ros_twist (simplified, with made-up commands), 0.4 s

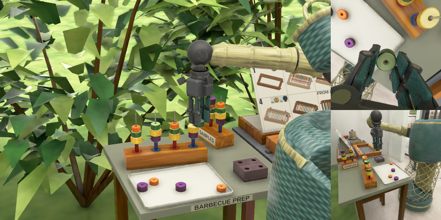R 683 104 214, -1 0 -100, 40 -92 -1, 32. Camera -918 760 891, 89 -30 -35, -32 -95 -1

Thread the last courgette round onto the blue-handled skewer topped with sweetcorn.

twist: {linear: {x: 0.196, y: -0.040, z: 0.069}, angular: {x: -0.02, y: 0.00, z: -0.55}}
gripper: {position: 0.030}
